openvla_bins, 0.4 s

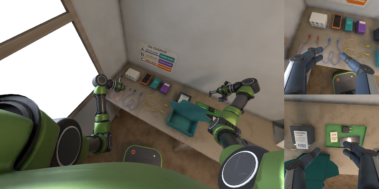R 577 24 841, 4 43 90, 93 32 -19, 57, tips 0 -38 145, 12 37 147, -12 37 147. L -133 -59 834, 24 -3 97, 91 35 -21, 43, tips 0 31 145, 12 -30 147, -12 -30 147. Base. Camera 987, 0 -52 -86

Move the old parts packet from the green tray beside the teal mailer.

128 143 153 128 128 128 116 128 128 128 128 128 128 128 128 128 128 143 153 128 128 128 88 128 128 128 128 128 128 128 128 128 128 128 128
